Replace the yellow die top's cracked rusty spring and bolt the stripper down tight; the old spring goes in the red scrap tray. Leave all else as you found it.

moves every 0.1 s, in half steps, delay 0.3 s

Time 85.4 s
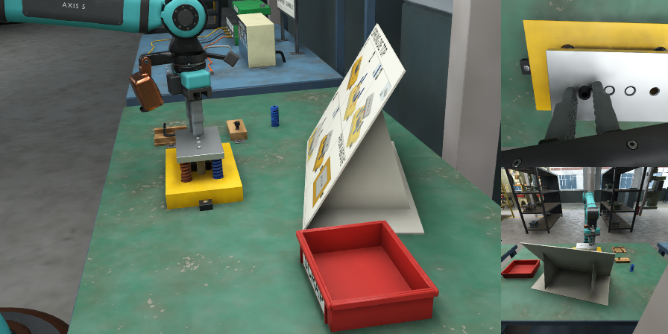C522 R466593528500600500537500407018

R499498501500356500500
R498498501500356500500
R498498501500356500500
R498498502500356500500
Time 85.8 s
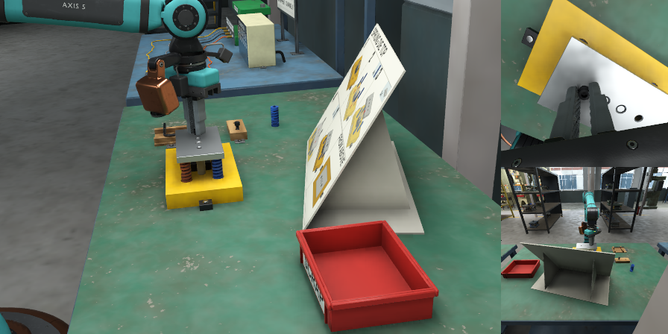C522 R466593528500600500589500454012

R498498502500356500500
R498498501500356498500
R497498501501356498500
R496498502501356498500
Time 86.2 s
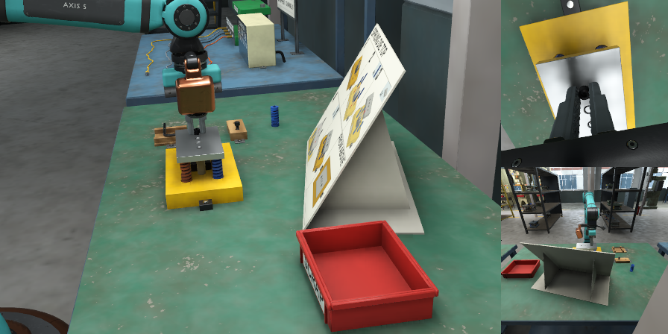C522 R466593528500600500594500535012

R496498501500356500500
R496498500500356500500
R496498501500356500500
R496498500500356500500
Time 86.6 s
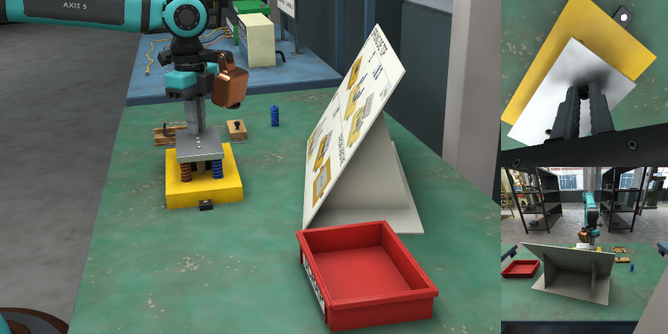C522 R466593528500600500538500593012

R496498499500356500500
R496498501500356500500
R496498500500356500500
R496498499499356501500
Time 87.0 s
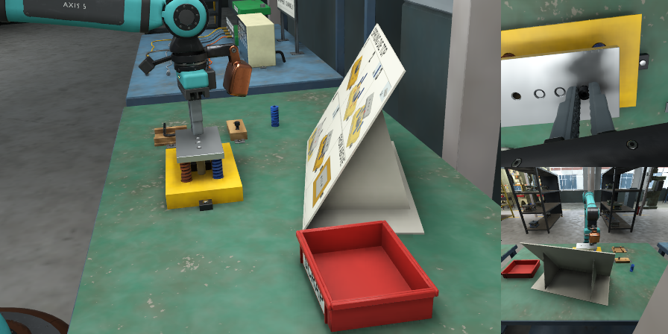C522 R466592528501600500457500590012

R496498498498356501500
R497498499498356501500
R496498499500356500500
R496498498500356502500
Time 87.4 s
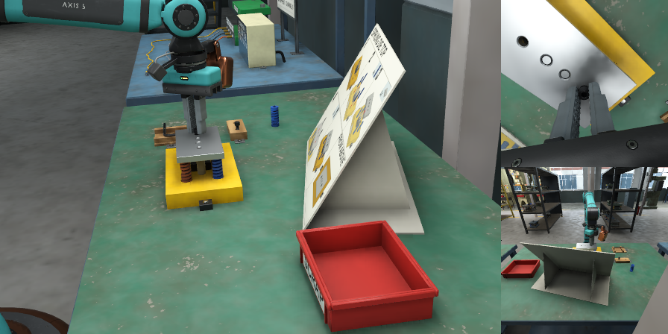C522 R466592528501600500404501529012

R496498499500356502500
R498498499497356501500
R498498499498356499500
R499498498499364498500
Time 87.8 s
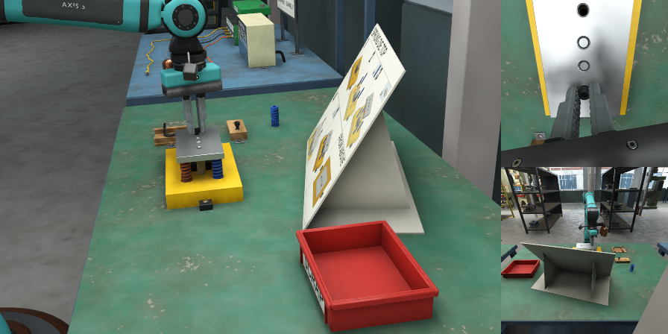C522 R466592528500600501414501448012

R497498499500402500500
hold
hold
hold
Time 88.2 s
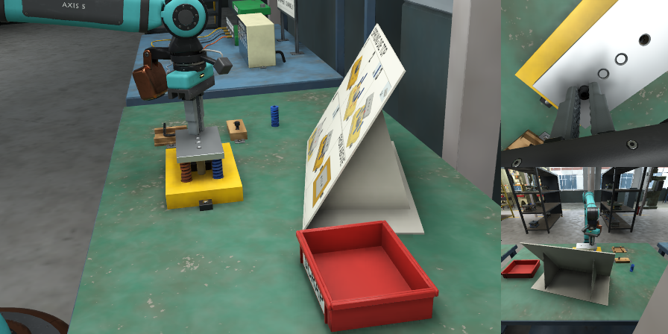C522 R466592528500600501478501402012

hold
R498498500500546500510
R498498500500592500507
R498498500500630500500
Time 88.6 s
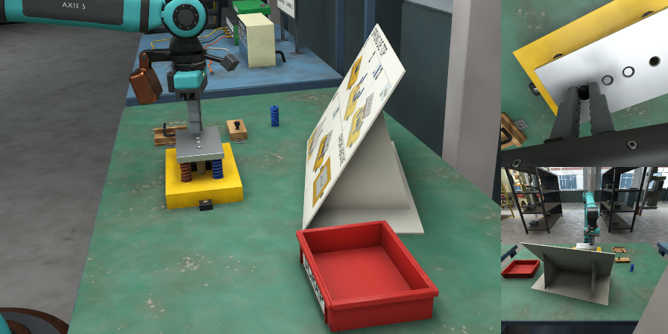C522 R466592528500600500492500400012

R498498501500640500500
R497498499500644500500
R497498500500644500500
R498498499500644500500
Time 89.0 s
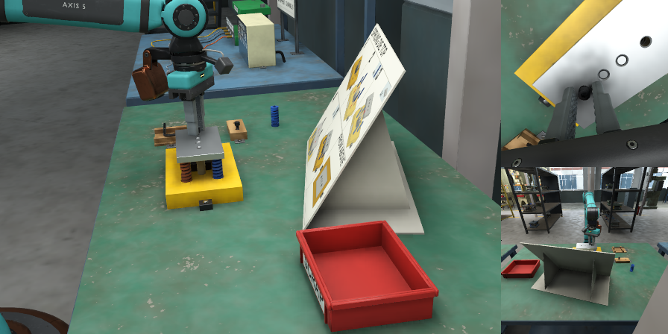C522 R466592528500600500445500416019

R498498499500644500500
R498498499500644500500
R498498500500644500500
R498498500500644498500
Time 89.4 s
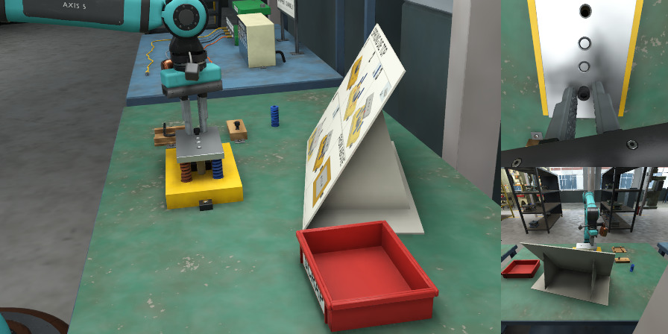C522 R466592528500600500401500484019

R498498501499644498500
R498498501499644498500
R497498500501644499500
R497498501501644498500
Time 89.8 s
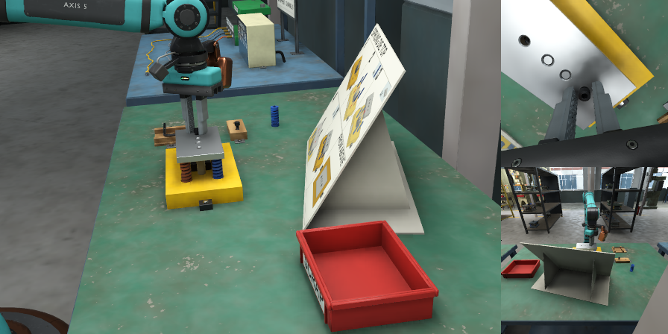C522 R466593528500600500422500562019

R497498501500644500500
R498496502500644500500
R498498500500644500500
R498498499500644500500
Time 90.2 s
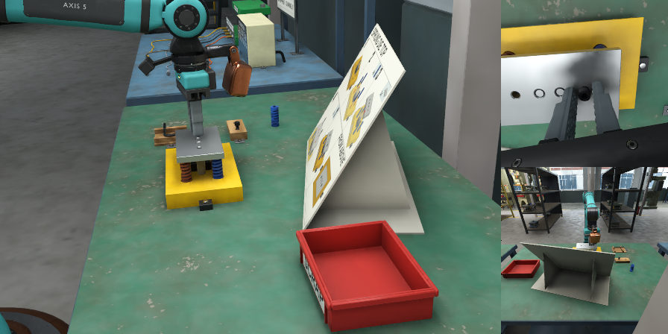C522 R466593528500600500493500600019

R497498499500644500500
R498498501500644500500
R497498500500644500500
R497498501500644500500
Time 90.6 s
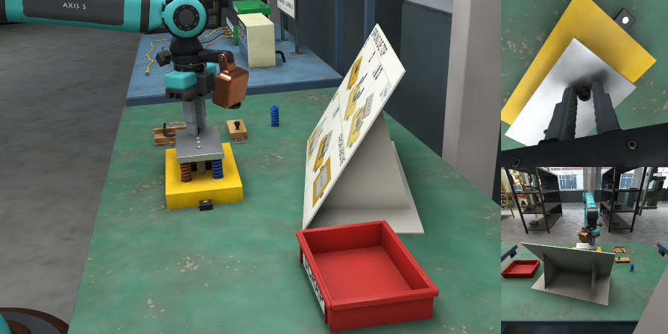C522 R466593528500600501569500572019

R498498499499644502500
R498498500500644502500
R498498500500644502500
R498498501500644500500
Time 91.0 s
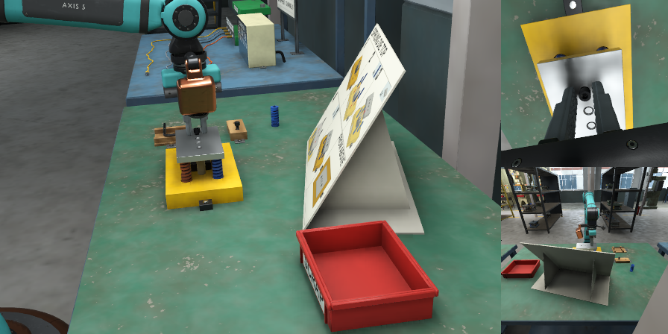C522 R466593528501600500600499497019

R498498501500636500500
R497498500500598500500
R497498500500554500500
hold
